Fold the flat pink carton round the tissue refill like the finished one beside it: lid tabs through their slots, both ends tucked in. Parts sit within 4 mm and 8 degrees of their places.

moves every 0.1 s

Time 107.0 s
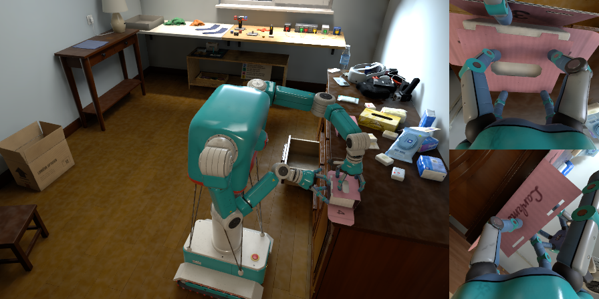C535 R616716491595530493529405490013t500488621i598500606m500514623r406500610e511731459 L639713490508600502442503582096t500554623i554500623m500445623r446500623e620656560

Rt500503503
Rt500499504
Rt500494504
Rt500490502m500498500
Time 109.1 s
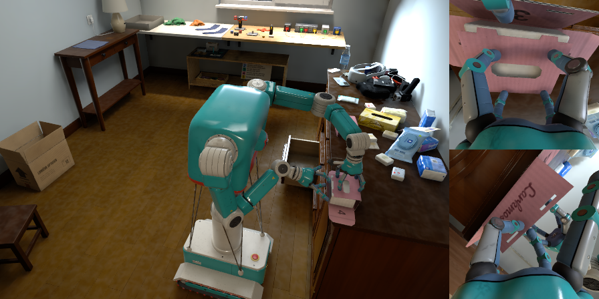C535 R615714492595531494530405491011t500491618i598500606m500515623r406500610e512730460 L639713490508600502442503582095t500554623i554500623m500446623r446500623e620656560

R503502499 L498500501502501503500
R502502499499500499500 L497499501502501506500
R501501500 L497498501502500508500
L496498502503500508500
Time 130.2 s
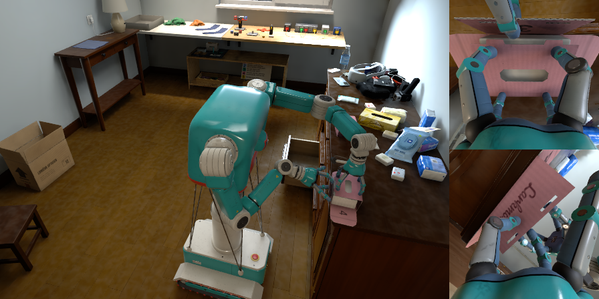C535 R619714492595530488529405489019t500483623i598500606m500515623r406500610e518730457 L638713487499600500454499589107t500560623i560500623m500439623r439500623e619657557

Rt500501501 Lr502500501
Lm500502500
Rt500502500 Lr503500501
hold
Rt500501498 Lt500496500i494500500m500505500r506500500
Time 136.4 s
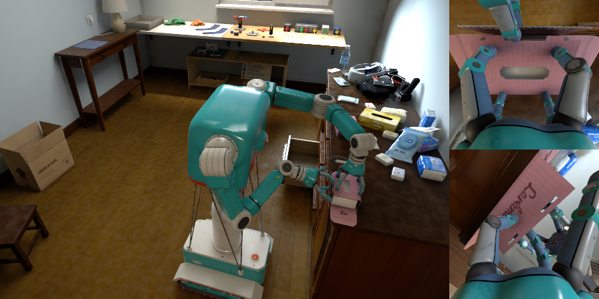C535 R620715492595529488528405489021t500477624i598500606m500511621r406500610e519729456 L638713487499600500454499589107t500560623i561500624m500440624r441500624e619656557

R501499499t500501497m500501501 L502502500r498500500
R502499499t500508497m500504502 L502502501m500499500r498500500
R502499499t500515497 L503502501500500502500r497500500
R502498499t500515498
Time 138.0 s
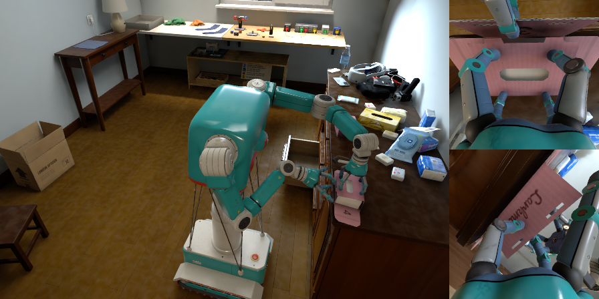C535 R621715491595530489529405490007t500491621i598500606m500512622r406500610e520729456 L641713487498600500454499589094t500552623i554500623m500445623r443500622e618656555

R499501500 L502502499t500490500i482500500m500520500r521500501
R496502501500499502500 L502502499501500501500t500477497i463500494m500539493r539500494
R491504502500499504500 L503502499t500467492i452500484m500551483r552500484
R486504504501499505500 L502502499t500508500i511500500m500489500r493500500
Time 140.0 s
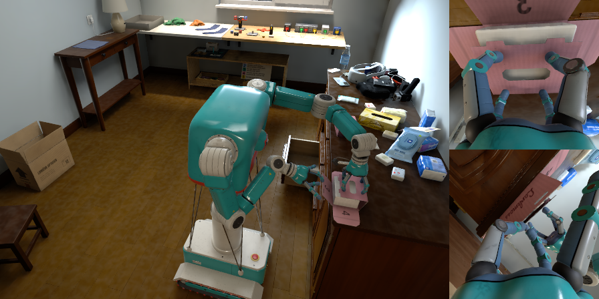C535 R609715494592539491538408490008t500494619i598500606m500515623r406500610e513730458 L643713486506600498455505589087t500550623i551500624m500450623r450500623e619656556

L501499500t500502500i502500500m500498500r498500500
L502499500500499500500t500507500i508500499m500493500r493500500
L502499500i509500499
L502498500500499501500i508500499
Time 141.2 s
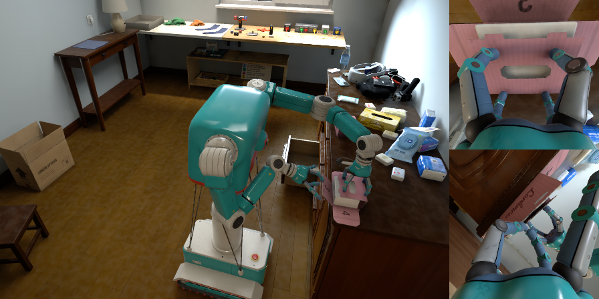C535 R609715494592539491538408490008t500494619i598500606m500515623r406500610e513730458 L644713486499600500452500588101t500557623i557500623m500443623r442500623e617657553

L499501501
hold
Rt500502502m500492500
Rm500490499
Rm500490498 Lr501500500
hold
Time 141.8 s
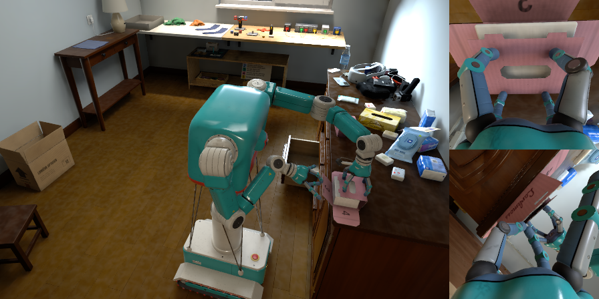C535 R609715494592539491538408490000t500496621i598500606m500508623r406500610e513730458 L644714486500600500452500588101t500557623i557500623m500443623r442500623e617657553

Rm500496498
Lr502500501
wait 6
R500499501 Lr503500501
hold
hold
hold
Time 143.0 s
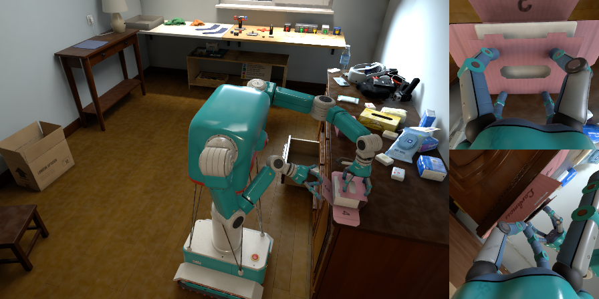C535 R609715495592539491538408490000t500495622i598500606m500506623r406500610e513730458 L644713486500600500453500588101t500557623i557500623m500443623r443500623e617657553

R495511502500499499500 L498501501
R492521503500498498500 L496501501500500500500r503500500
R498518501500498498500 L495500502
R507507499500499497500 L494500502
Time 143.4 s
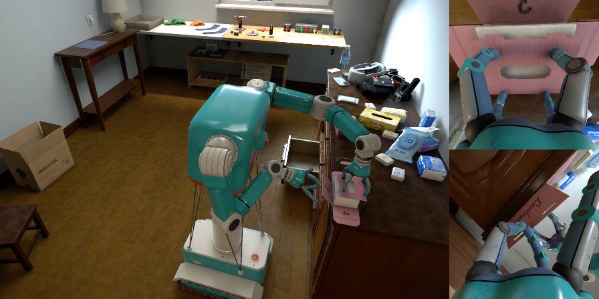C535 R607721495593537493536407491000t500495622i598500606m500506623r406500610e509731455 L643713486501600500453500588101t500557623i557500623m500443623r443500623e618657554

R514497497500499496500 L494500502
R517490496500499496500 L493500502
R518489496500500496500 L494500502
R518490496499500495500 L494500502
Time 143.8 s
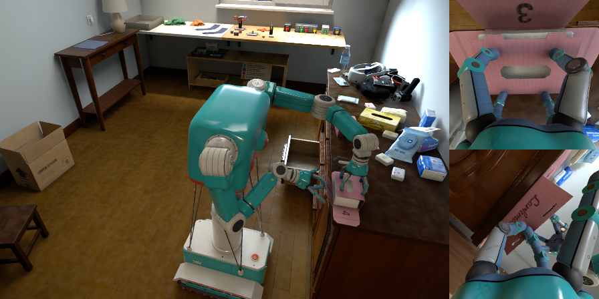C535 R614719494595531494531405491000t500495622i598500606m500506622r406500610e514731454 L641713487501600500453500588101t500557623i557500623m500443623r443500623e618657555

R515493496499500495500 L495501502m500501500
R513495496500500496500e510498494 L495501502
R507497498
R502498499
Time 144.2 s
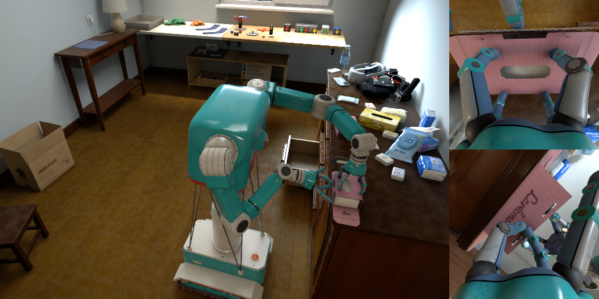C535 R620717493596526494526404491000t500495622i598500606m500506622r406500610e518730452 L640713487500600500453500588101t500557623i557500623m500443623r443500623e618657556

hold
hold
R501499500 Lr502500501
L499500501500500502500m500501501
R501499500
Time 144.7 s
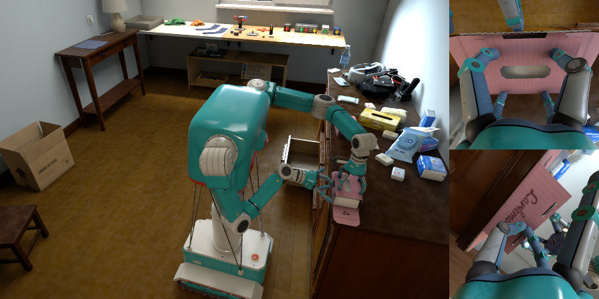C535 R620717492596526494526404491000t500495622i598500606m500506622r406500610e518730452 L640713487499600500453500588101t500557623i557500623m500443623r444500623e618657556

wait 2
Lm500500499r501500500
R500499500
R501499500
R502499499
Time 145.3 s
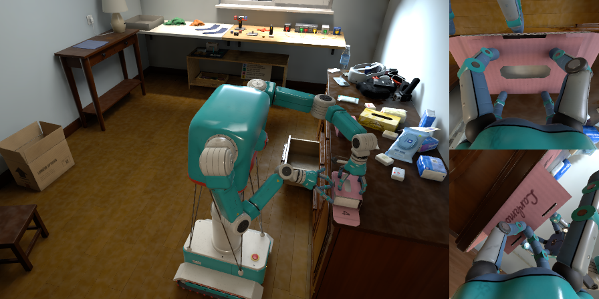C535 R621717492596526494526404491000t500495622i598500606m500506622r406500610e518730452 L640713487499600500453500588100t500557623i557500623m500443623r444500623e618657556

R503499499
R503499499
R502498500 Lr500500501
R502498500m500496498
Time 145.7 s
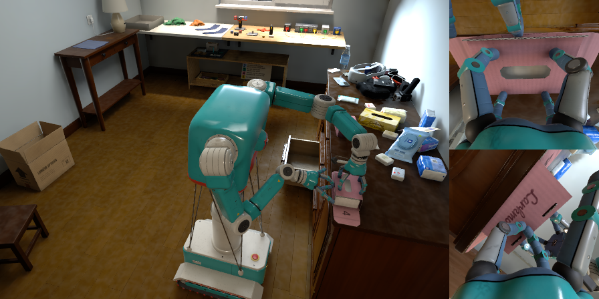C535 R621717492596526494526404491000t500495622i598500606m500505622r406500610e519730452 L640713487499600500453500588100t500557623i557500623m500443623r443500623e618657556

Rm500494497
Rm500497498
R497499501m500498499 Lr502500500
R492498502
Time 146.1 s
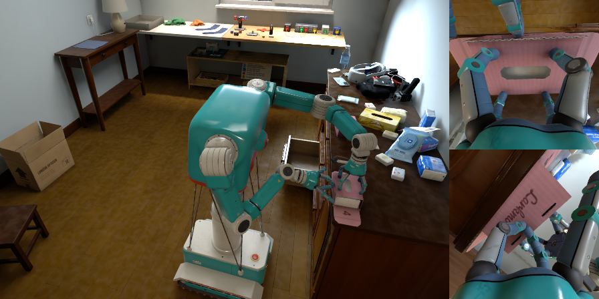C535 R621717492596526494526404491000t500495622i598500606m500506622r406500610e519730452 L640713487499600500453499588100t500557623i557500623m500443623r442500623e618657556

R490498503m500498499
R490499502
R494499501
hold
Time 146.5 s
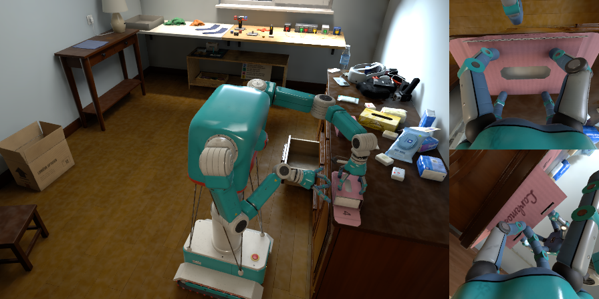C535 R618717493596526494526404491000t500495622i598500606m500506622r406500610e516730452 L640713487499600500453499588100t500557623i557500623m500443623r442500623e618657556

R499499501
hold
R497499498499499500500 Lt500497500i497500500m500503500r505500500
R487500485496491505500e496502469 Lt500493501i489500501m500511501r510500501
R476501471492482509500e493499440 Lt500483500i475500499m500525499r524500499
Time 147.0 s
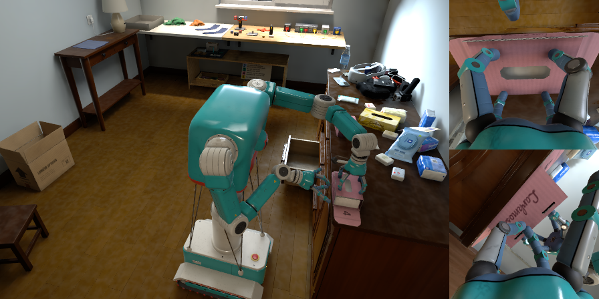C535 R616717491596529498529404495000t500495622i598500606m500506622r406500610e515731447 L640713487499600500453500588094t500554623i555500623m500447623r444500623e618657556

R471501465490478511500e492492426 L498500500500499500500t500475497i463500494m500536494r537500495
R470501466490477511500e494482423 L498499502500497499500t500505500i506500500m500493500r497500500
R471502466490477511500e495472422 L498498503499497498500t500514500r484500501
R475503466491478510500e495463425 L497497502499498498500t500518500
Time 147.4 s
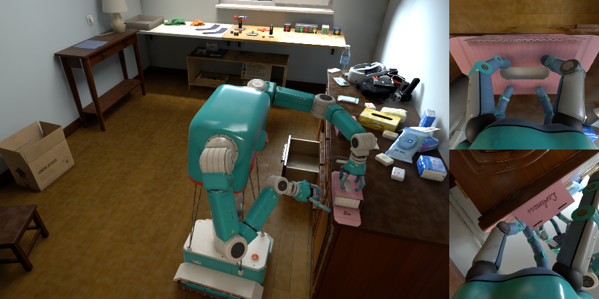C535 R603719476586545523541411521000t500495622i598500606m500506622r406500610e512724415 L639712488501600500450501587078t500548624i542500623m500457624r455500624e619656558

R486506467493481508500 L494499502i514500499r491500499
R497510469495484505500 L493500502500499499500t500501500i508500499
R506513471496485503500 L492500503i506500499
R509514473497487502500 L491500503
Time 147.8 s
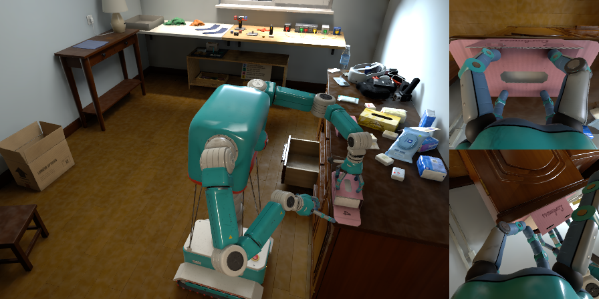C535 R600724463574555539540418540000t500495622i598500606m500506622r406500610e511706391 L637712489502600499449502586094t500555623i555500623m500447623r447500623e619657560

R507508482499492501500 L491500502
L491499502i501500500
L490499503
L490499503500501499500i500500501
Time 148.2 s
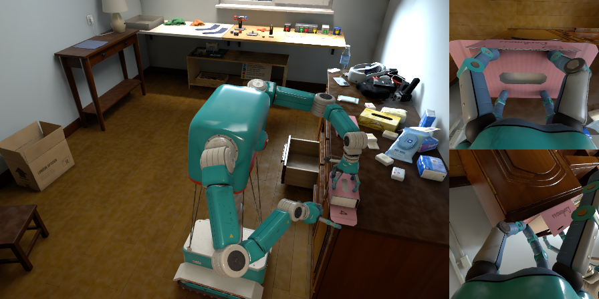C535 R602726458571556544538418544000t500495622i598500606m500506622r406500610e511700386 L633713490502600499449502586094t500554623i557500623m500447623r446500623e620657561

L491499502i499500501e501497504
L493499502
L501499503502499502500i498500500
L509499504504497503500i498500500
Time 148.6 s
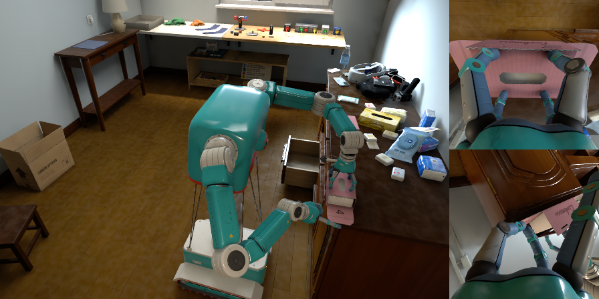C535 R602726458571556544538418544000t500495622i598500606m500506622r406500610e511700386 L631712491501600500449501586094t500554623i557500623m500446623r446500623e620656562

L512500503505497502500i497500500
L509501503504498502500i497500500
L505501503502498501500
hold
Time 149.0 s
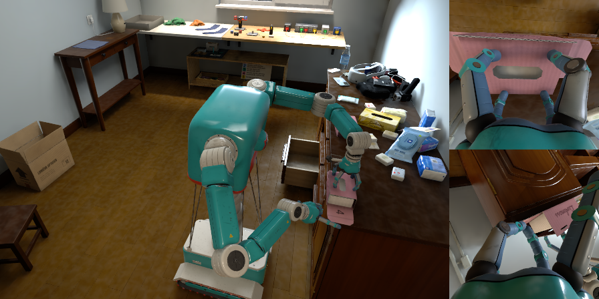C535 R601726458571556544538418544000t500495622i598500606m500506622r406500610e511700386 L635712492499600504446496584094t500554623i554500623m500446623r446500623e620656560

L501502502
hold
Rt500491501m500509501
Rt500490501
hold
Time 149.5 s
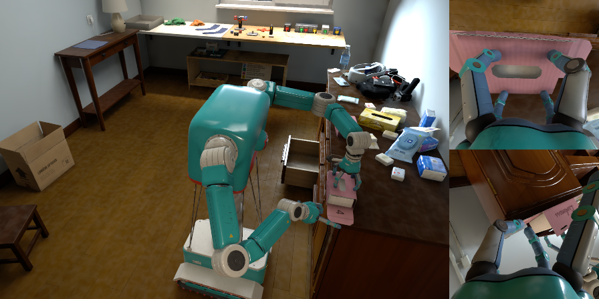C535 R601726458571556544538418543009t500489623i598500606m500511622r406500610e511700386 L635712492499600504446496584094t500554623i554500623m500446623r446500623e620656560

Lm500500501
hold
hold
L500502501
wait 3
R506507502500501500500
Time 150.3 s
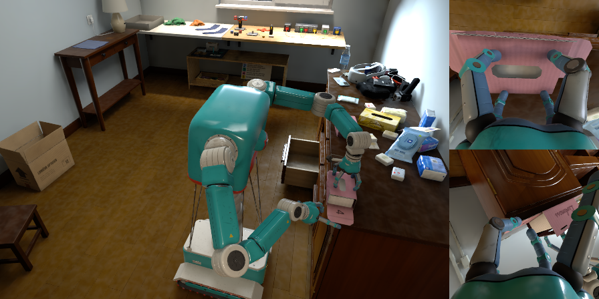C535 R601726458571556544538418543017t500485623i598500606m500515623r406500610e511700386 L635712492499600504446496584094t500554623i554500623m500446623r446500623e620656560

R513514504
R517511504500501500500
R517503502
R517499501
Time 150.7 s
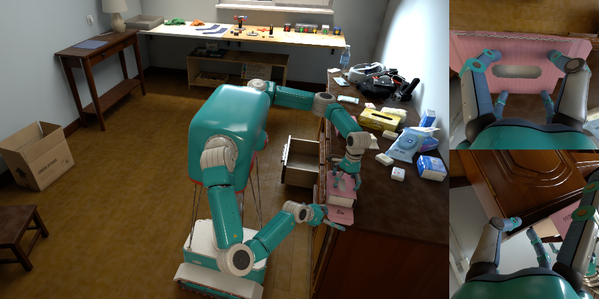C535 R609731460571556543538418543017t500485623i598500606m500515623r406500610e518703390 L635712492499600504446496584094t500554623i554500623m500446623r446500623e620656560

R517496502
R511487501501497500500
R504478500502493500500
R503475500503489501500
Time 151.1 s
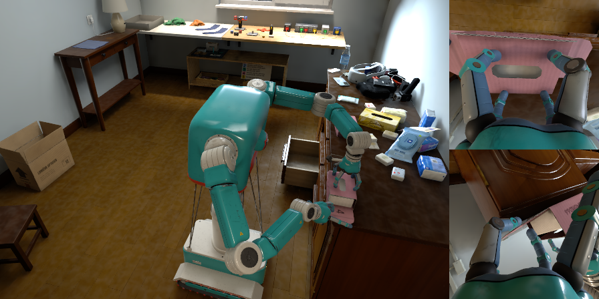C535 R613726460569555547536418544017t500485623i598500606m500515623r406500610e522699387 L635712492499600504446496584094t500554623i554500623m500446623r446500623e620656560

R505475503505486502500
R508475505506484503500t500501500e525454483
R510476506506483503500
R512477508506484503500t500502500
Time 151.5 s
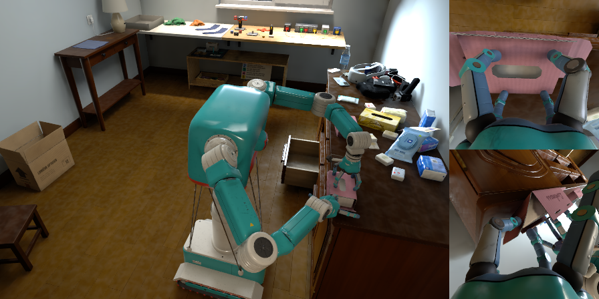C535 R616717462555554564530416545017t500485623i598500606m500515623r406500610e532681381 L635712492499600504446496584094t500554623i554500623m500446623r446500623e620656560

R513479511505485502500t500502499
R512481514504486501500t500502499
R511483515504488501500
R507489511502493501500
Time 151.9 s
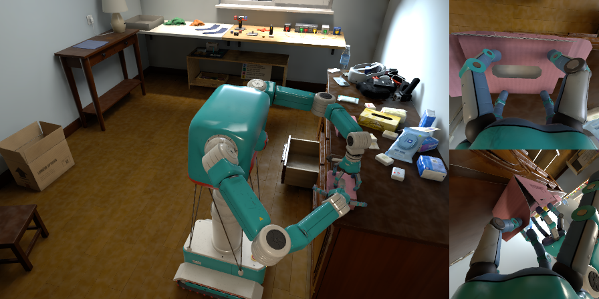C535 R621709467540550577523414545016t500486623i598500606m500515623r406500610e541679385 L635712492499600504446496584094t500554623i554500623m500446623r446500623e620656560

Rt500499500
Rt500498500
hold
R499499500
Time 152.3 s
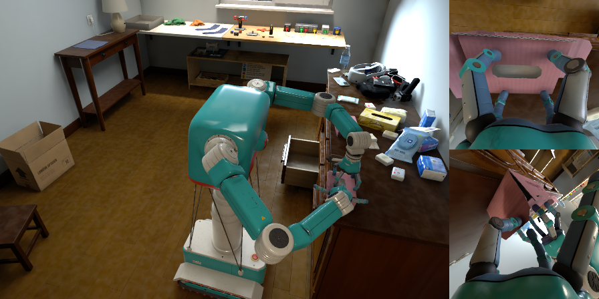C535 R622708468538550577522414545017t500485623i598500606m500515623r406500610e542679385 L635712492499600504446496584094t500554623i554500623m500446623r446500623e620656560

Rt500507500m500491499r505500503
Rt500510500r516500511
Rm500492499r516500510
Rt500505499r516500509
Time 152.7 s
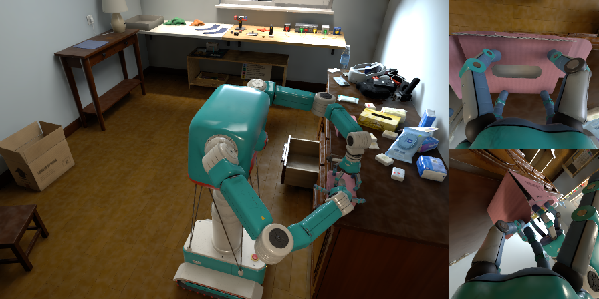C535 R622708468538550577522414545002t500493623i598500606m500507623r417500618e542679385 L635712492499600504446496584094t500554623i554500623m500446623r446500623e620656560

hold
Rt500502499r508500503
Rr506500501
Rt500501500r505500501
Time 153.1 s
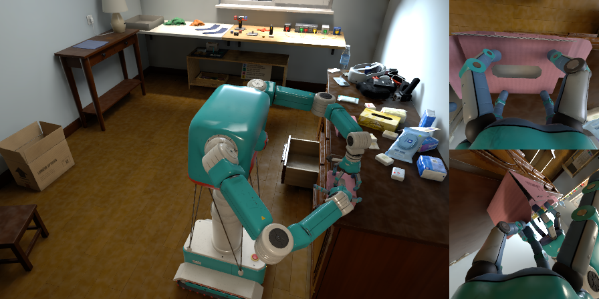C535 R622708468538550577522414545000t500494623i598500606m500506623r430500623e542679385 L635712492499600504446496584094t500554623i554500623m500446623r446500623e620656560

Rr505500501
Rr506500501
hold
Rr505500500
Rr505500500
R500499501r505500499
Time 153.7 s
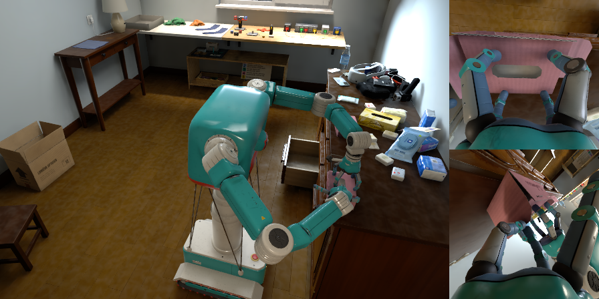C535 R622708468538550577522414545000t500494623i598500606m500506623r438500624e542679385 L635712492499600504446496584094t500554623i554500623m500446623r446500623e620656560

R503498505496501502500r504500499e510489502
R506497510491501504500e520479505
R507496514486501507500
R505498515482501510500
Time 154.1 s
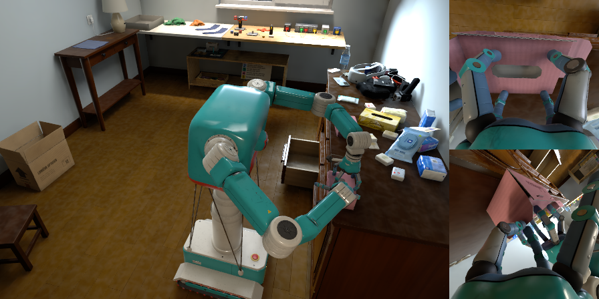C535 R624708471535561570528421555000t500494623i598500606m500506623r442500623e549672388 L635712492499600504446496584094t500554623i554500623m500446623r446500623e620656560

R504499514480501510500t500501499
R504501512480500509500t500501498
R501502504483500508500t500502497
R498502495487500507500t500503497
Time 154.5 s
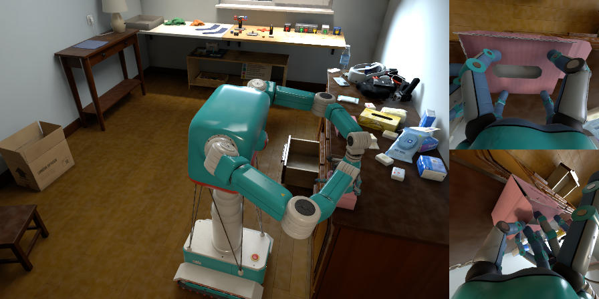C535 R625709475526583550537444574000t500495622i598500606m500506623r442500623e562661396 L635712492499600504446496584094t500554623i554500623m500446623r446500623e620656560

R497503489489500506500t500503499
R497505489491500505500t500501501m500497499
R497506490492500505500t500500501m500496498
R497507491493502505500m500494497 Lm500499500
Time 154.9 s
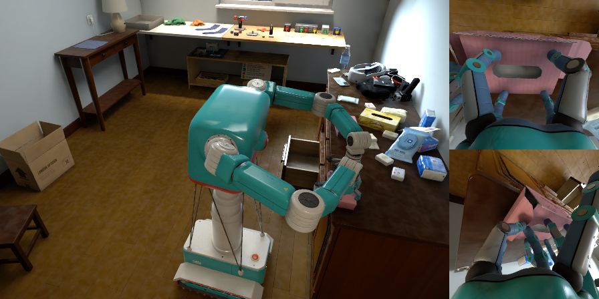C535 R624712470519591537541458581000t500495622i598500606m500506623r442500623e564657398 L635712492499600504446496584094t500554623i554500623m500446623r446500623e620656560

R499506494500510507500t500499501m500497499 Lm500499500
R500504497507520509500m500499500
R500503498512524510500
R501503498515523510500t500501499m500499499e491510492 Lm500500501
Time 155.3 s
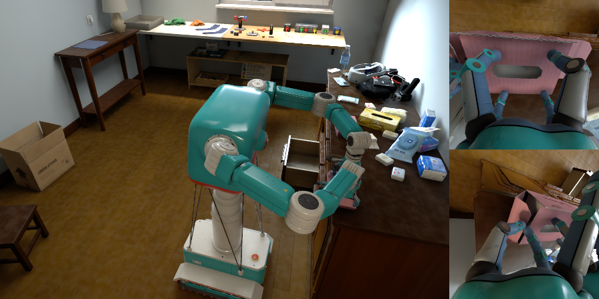C535 R624714468517590540564460565000t500494623i598500606m500506623r442500623e563660397 L635712492499600504446496584095t500554623i554500623m500446623r446500623e620656560

R501504497518520509500 Lm500500501
R501504498520517508500t500502498m500497497 Lm500500501
R500503498522511506500t500502499 Lm500501500
R500502499521505503500m500498499 Lm500500499
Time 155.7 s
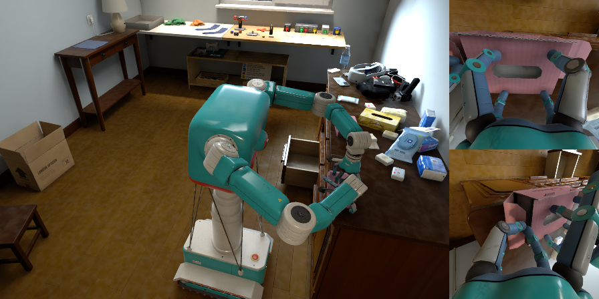C535 R624716468518578560582455534000t500495621i598500606m500506622r442500623e557667393 L635712492499600504446496584094t500554623i554500623m500446623r446500623e620656560

R500501500513502501500t500500501m500499500 Lm500500499
Lm500500501
Lm500500501
Rt500499500
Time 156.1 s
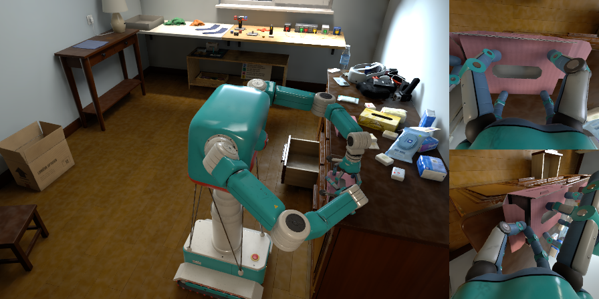C535 R624716468518571568583452527000t500495622i598500606m500507623r442500623e554672392 L635712492499600504446496584095t500554623i554500623m500446623r446500623e620656560

hold
R499500501 Lm500500501
R499501501500499499500
R500500503499496496500t500499501
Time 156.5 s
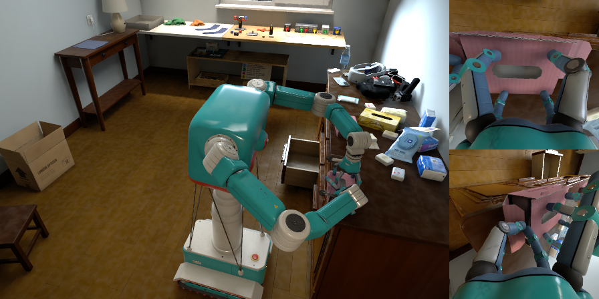C535 R624716468518571568583452528000t500495622i598500606m500507623r442500623e554672392 L635712492499600504446496584095t500554623i554500623m500446623r446500623e620656560

R501499505499494493500
R501498506499493492500 Lm500500501
R501498505499493492500
R501497504499493493500t500501500
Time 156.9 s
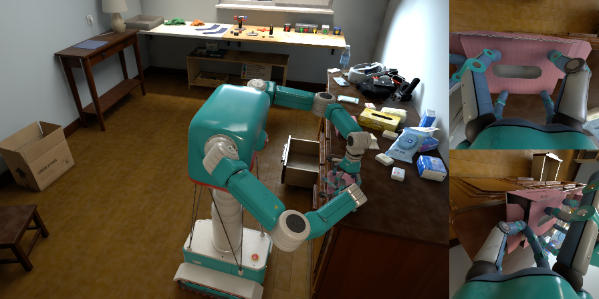C535 R625716470519570569574443536000t500494623i598500606m500505622r442500623e555673393 L635712492499600504446496584094t500554623i554500623m500446623r446500623e620656560

R500496504498493493500
R500496504498494493500m500500501 Lm500500501
R500496504498494494500r500500501
R500498502499496497500
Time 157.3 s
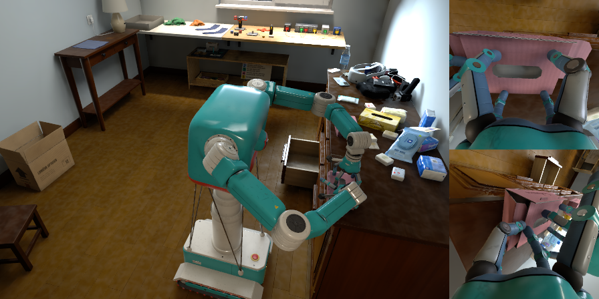C535 R625715471520570569564438544000t500495623i598500606m500506623r442500623e555673393 L635712492499600504446496584094t500554623i554500623m500446623r446500623e620656560

hold
Rt500500499m500499499r501500501
Rr502500500
hold
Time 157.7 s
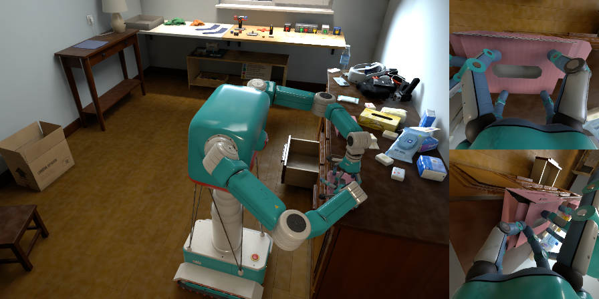C535 R625715471519570569564437545000t500495622i598500606m500506623r442500624e555674393 L635712492499600504446496584094t500554623i554500623m500446623r446500623e620656560

Rr502500499
R499498500r501500498
R498494494498502502500
R498489490496504505500r500500499
